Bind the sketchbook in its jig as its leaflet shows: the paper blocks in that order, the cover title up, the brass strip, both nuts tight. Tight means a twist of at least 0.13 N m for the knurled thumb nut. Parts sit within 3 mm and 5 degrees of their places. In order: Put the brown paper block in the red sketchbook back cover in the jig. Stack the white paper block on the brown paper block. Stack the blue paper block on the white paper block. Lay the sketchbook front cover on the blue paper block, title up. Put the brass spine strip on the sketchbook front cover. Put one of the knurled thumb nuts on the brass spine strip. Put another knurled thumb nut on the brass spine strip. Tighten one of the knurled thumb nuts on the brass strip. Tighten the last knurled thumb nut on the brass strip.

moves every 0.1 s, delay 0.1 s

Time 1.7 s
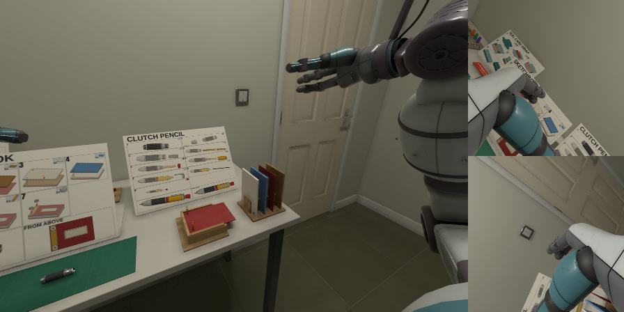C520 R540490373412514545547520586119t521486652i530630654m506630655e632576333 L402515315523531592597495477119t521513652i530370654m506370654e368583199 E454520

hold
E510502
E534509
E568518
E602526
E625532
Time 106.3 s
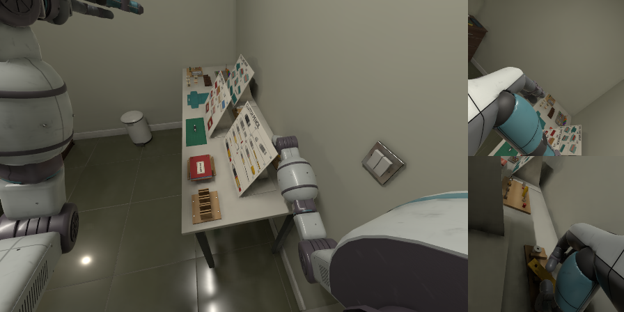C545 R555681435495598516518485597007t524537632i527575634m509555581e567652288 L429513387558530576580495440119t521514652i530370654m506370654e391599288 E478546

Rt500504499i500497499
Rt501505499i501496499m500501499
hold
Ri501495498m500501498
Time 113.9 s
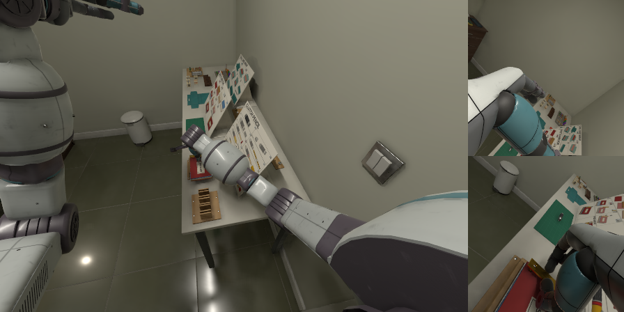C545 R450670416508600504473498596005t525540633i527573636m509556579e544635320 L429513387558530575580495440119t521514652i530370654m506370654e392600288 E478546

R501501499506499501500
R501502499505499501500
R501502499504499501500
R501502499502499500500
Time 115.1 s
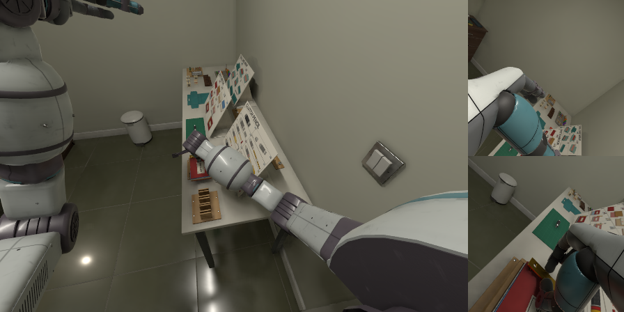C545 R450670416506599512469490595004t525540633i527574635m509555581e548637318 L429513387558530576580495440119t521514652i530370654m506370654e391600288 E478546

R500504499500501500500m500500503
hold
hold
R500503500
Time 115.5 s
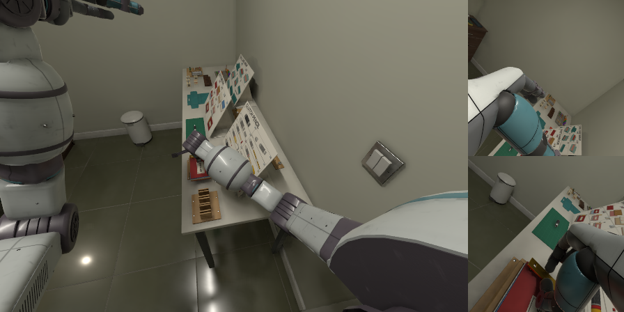C545 R450670416506599512471490595004t525540633i527574635m509555584e547637317 L429513387558530575580495440119t521514652i530370654m506370654e391600288 E478546

R500502500
R500500499
R500498499
R500497500
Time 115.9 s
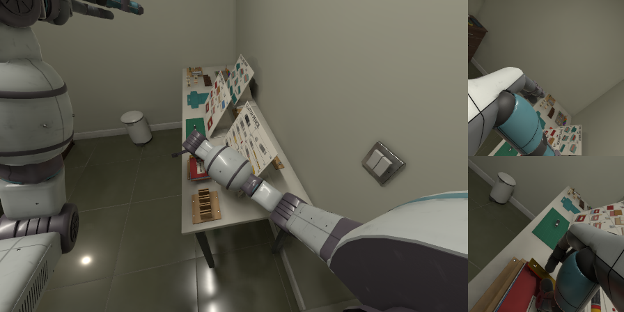C545 R450670415506599512471491595005t525539634i527573635m509555584e547637317 L429513387558530575580495440119t521514652i530370654m506370654e391599288 E478546

R500496501
hold
hold
Rt500505498i501495498
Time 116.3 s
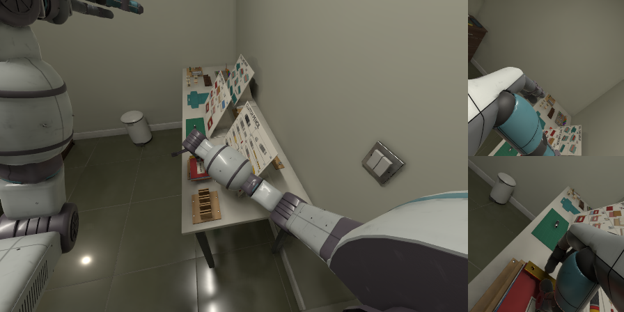C545 R450669415506599512471490595005t525539634i527573635m509555584e547637318 L429513387558530576580495440119t521514652i530370654m506370654e391599288 E478546

Rt500506498i501494498m500500499
hold
R501500500499500500500t500507497i501493496m500500497
R501501500498499500500t500508497i501492496m500500497
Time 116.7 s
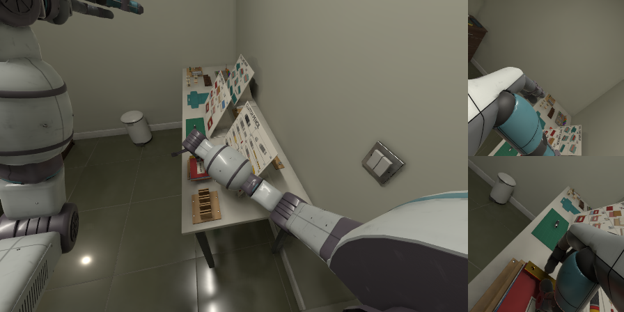C545 R450669415506599512471491595005t525539634i527572636m509555584e547637317 L429513387558530576580495440119t521514652i530370654m506370654e391599288 E478546

R500502501498499500500
R500502502497499500500t500509497m500501497
R500502502497499500500
R501502501498499502500
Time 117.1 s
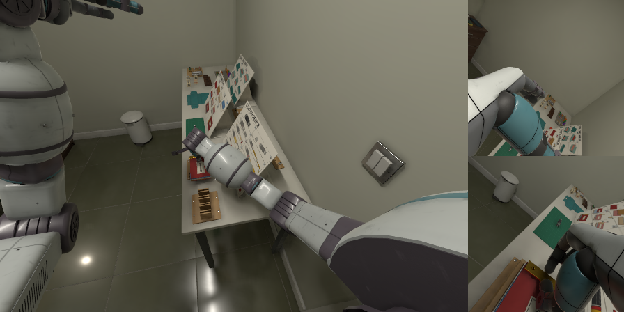C545 R450669416506599508469494595005t525539634i527572636m509556580e547636318 L429513387558530576580495440119t521514652i530370654m506370654e391599288 E478546

R502504500499500503500
R502504500499500503500
R502504500499500503500
R501504501499500503500
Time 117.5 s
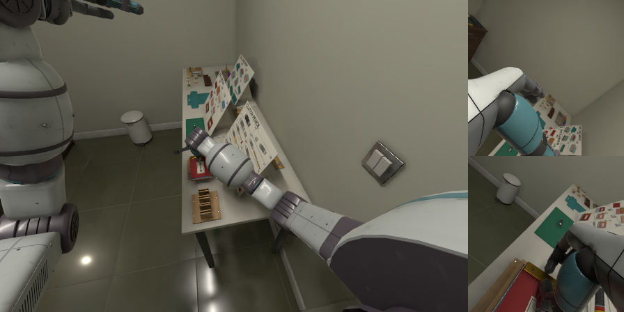C545 R450670416502600507469494595005t524539634i527572636m509556579e547636318 L429513387558530576580495440119t521514652i530370654m506370654e391599289 E478546

hold
R500501500t500504498i500497500
Rt500503499
Rt499499502i499502503m500498514
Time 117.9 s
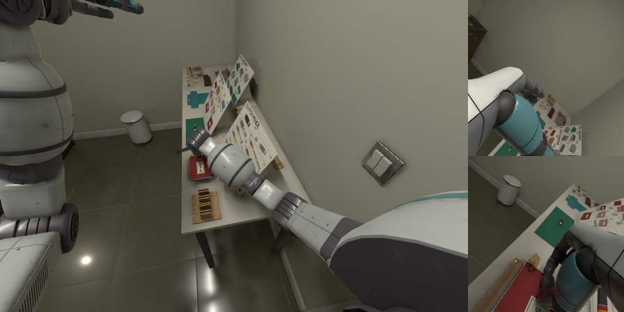C545 R450671416500600506469494595000t525547631i528565632m509556579e548637317 L429513387558530576580495440119t521514652i530370654m506370654e391599288 E478546

Rt500502502i500501503
Rt500503501
R500500500t500499501i499505501m500500503
R500497500t500494500i499508500m500501501
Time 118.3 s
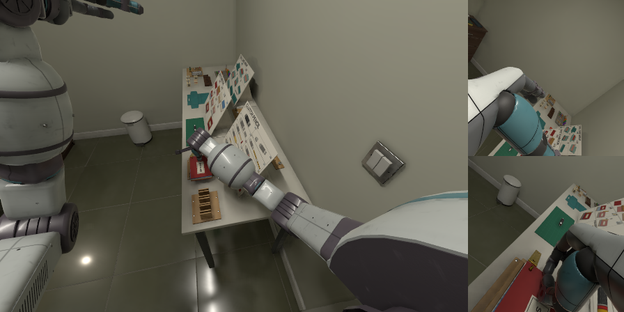C545 R450671416500600506469494595000t524548633i528566636m509554592e548637317 L429513387558530576580495440119t521514652i530370654m506370654e391599288 E478546

R500492500t500491500i498511500
R500486500500499500500t500489500i499511500
R500481500500498501500t500488502i499511500
R500476500500497501500t500491500
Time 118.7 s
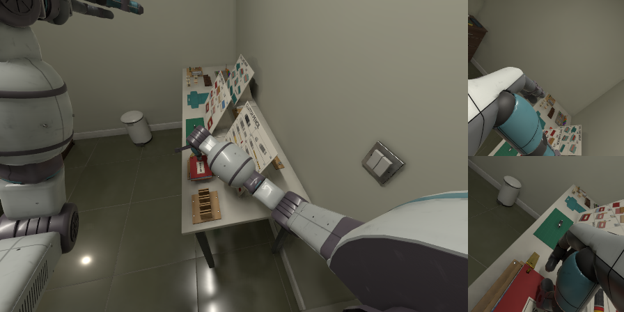C545 R450666416500600506468494594010t524537634i526580636m509555593e549636318 L429513387558530576580495440119t521514652i530370654m506370654e391599288 E478546

R501476500500496501500t500495500
R501480500500496502500
R501487501t500500499
R500493500499498501500
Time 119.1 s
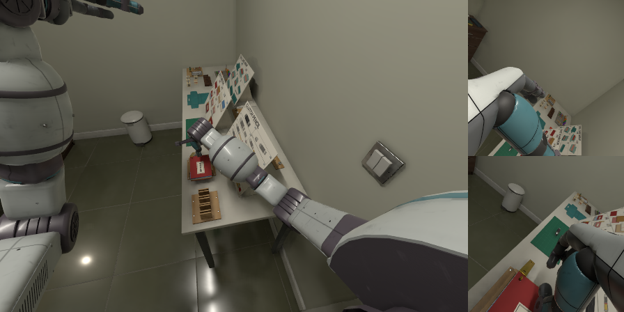C545 R450658416497600506464493593017t524532634i526584636m509555593e550634320 L429513387558530575580495440119t521514652i530370654m506370654e391599288 E478546

hold
R500500500
hold
hold
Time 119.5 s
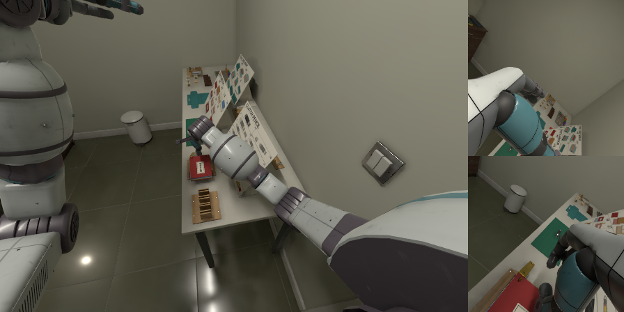C545 R450657416497600506463494592017t524532633i526584636m509555593e550634321 L429513387558530575580495440119t521514652i530370654m506370654e391599288 E478546

B501501500
B505506500
B511512500
B517519500
B522525500
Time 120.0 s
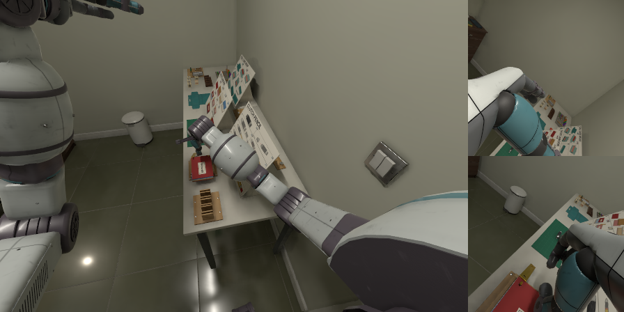C545 R450657416497600506463493592017t524532633i526584636m509555593e550634321 L429513387558531576580496440119t521514652i530370654m506370654e391600289 E478546

B526530500
B529534500
B531536500
B532538500
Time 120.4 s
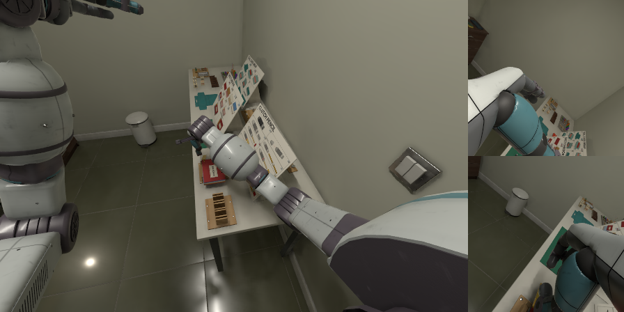C545 R450657416497600506463494592017t524532633i526584636m509555593e550634321 L429513387558530576580495440119t521514652i530370654m506370654e391599288 E478546

B532537500
B532536500
B529533499
B526530499
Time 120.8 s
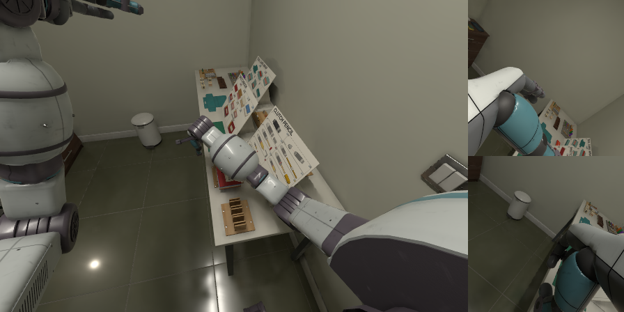C545 R451657416497600506463494592017t524532633i526584636m509555593e553634320 L429513387558530576580495440119t521514652i530370654m506370654e394599288 E478546

B521525500
B516519500
B510512500
B505505500
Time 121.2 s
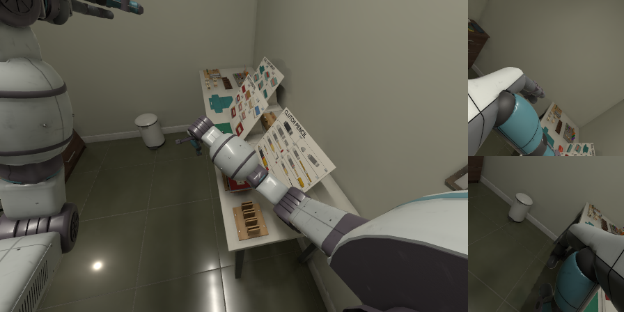C545 R451657416497600506463494593017t524532633i526584636m509555593e551634321 L429513387558530575580495440119t521514652i530370654m506370654e392599288 E478546

hold
hold
hold
hold
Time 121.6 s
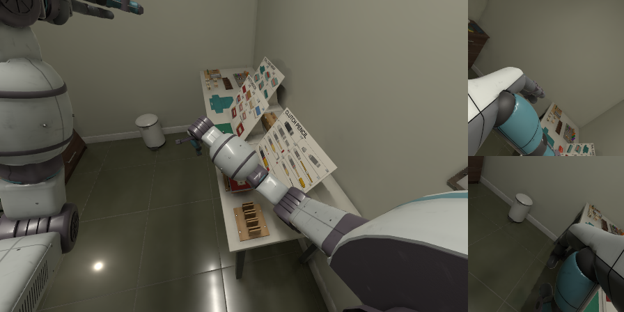C545 R450657416497600506463494593017t524532633i526584636m509555593e550634321 L429513387558531575580495440119t521514652i530370654m506370654e391599288 E478546

hold
hold
hold
hold
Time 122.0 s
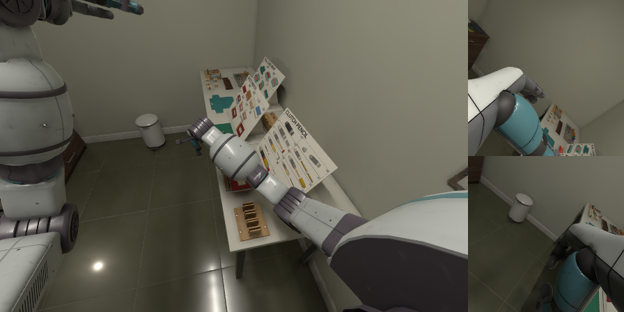C545 R451657416497600506463494593017t524532633i526584636m509555593e551634321 L429513387558530575580495440119t521514652i530370654m506370654e392599288 E478546

hold
hold
R502501500499497500500
R506502500498494501500
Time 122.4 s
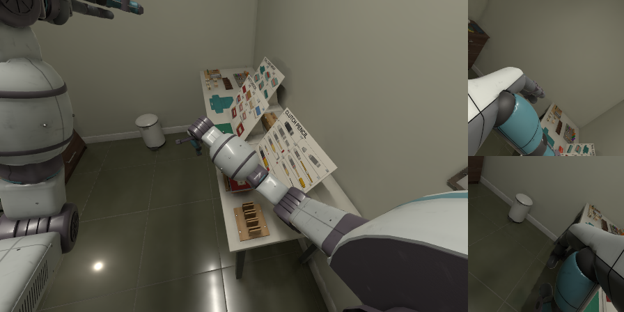C545 R450657416497600506462494592017t524532633i526584636m509555593e550634321 L429513387558530576580495440119t521514652i530370654m506370654e391599288 E478546

R511503501496490502500
R515505501494487502500
R518505502493485503500
R518505501493483503500
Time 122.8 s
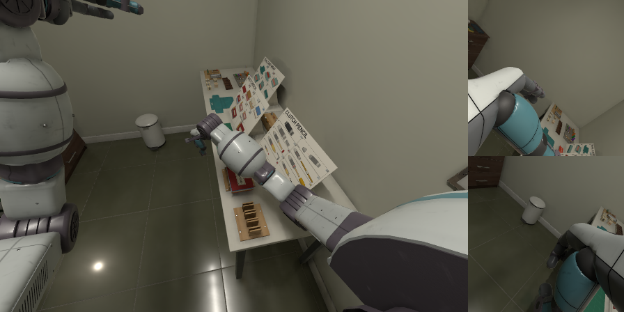C545 R456659416494600498447499585017t524532633i526584636m509555593e558632323 L429513387558530575580495440119t521514652i530370654m506370654e391599288 E478546

R519506502493482503500
R519506502492482504500
R519505502492482504500
R519505502492482503500
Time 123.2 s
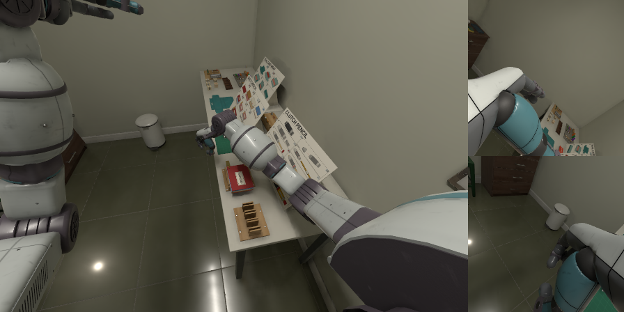C545 R462661416492599488430503571017t524532633i526584636m509555593e564629326 L429513387558530576580495440119t521514652i530370654m506370654e391599288 E478546

R519506502492482503500
R519506502492482503500
R519506501492482503500
R518506501492483503500
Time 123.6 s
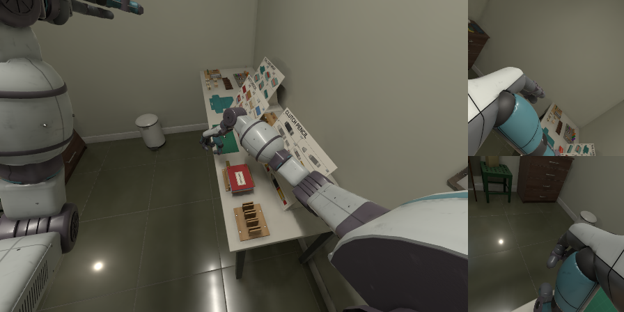C545 R470663416493597477414506551017t524532633i526584636m509555593e567624330 L429513387558530576580495440119t521514652i530370654m506370654e391599288 E478546

R517506502492483503500
R517506502492482503500
R517506501492482503500
R517506501492482503500
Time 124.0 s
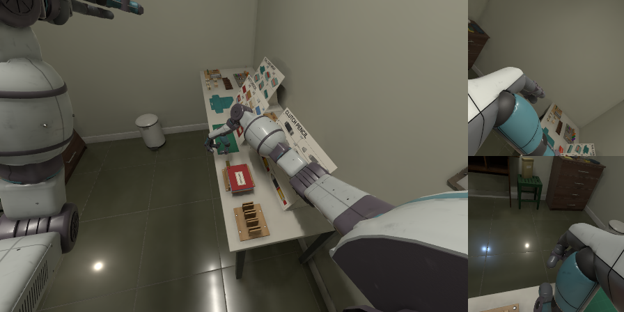C545 R478665416497593464403506524017t524532633i526584636m509555593e563617337 L429513387558530576580495440119t521514652i530370654m506370654e391599288 E478546

R517507501492482502500
R517506502493482502500
R516505501493483502500
R514505501494485502500
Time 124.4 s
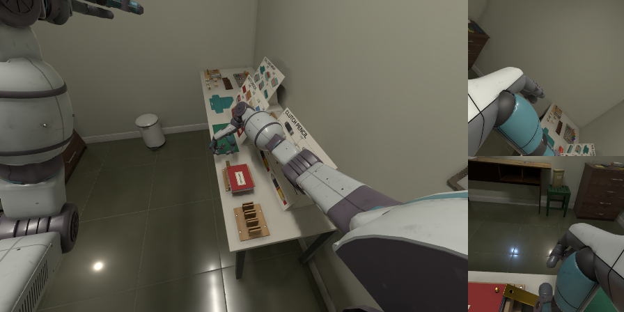C545 R484668416502590456400503502017t524532633i526584636m509555593e557611342 L429513387558530576580495440119t521514652i530370654m506370654e391599288 E478546

R511504500495488501500
R507503500497492500500
R504501500498496499500
hold
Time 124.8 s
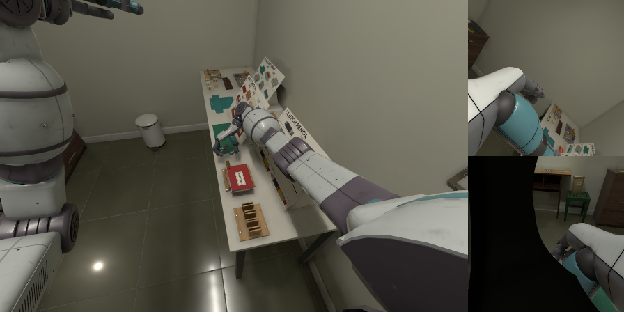C545 R489669416507587451401501488017t524532633i526584636m509555593e548603348 L429513387558530576580495440119t521514652i530370654m506370654e392599288 E478546

hold
hold
R500503498
R501507496
R502513493498501500500
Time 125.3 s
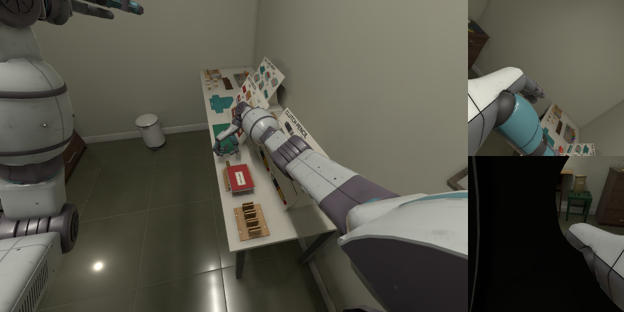C545 R489669416508587451401501487017t524532633i526584636m509555593e547602348 L429513387558530576580495440119t521514652i530370654m506370654e391599288 E478546

R502515492
R501515492498501499500
R501513492
R500511493
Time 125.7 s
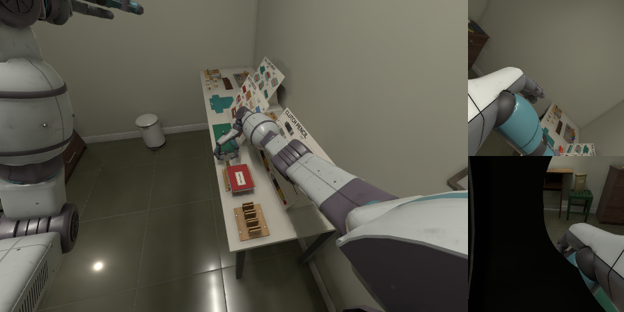C545 R489675413507586449401502488017t524532633i526584636m509555593e547605347 L429513387558530575580495440119t521514652i530370654m506370654e391600288 E478546

R501510494
R501508496
R501506497
R500503498
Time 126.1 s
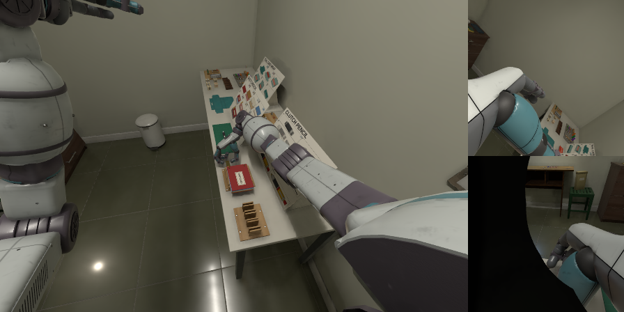C545 R490679410508585449401502488017t524532633i526584636m509555593e548607345 L429513387558530575580495440119t521514652i530370654m506370654e391599288 E478546

hold
hold
Rt500501500i500498499
Rt500505501i500495500
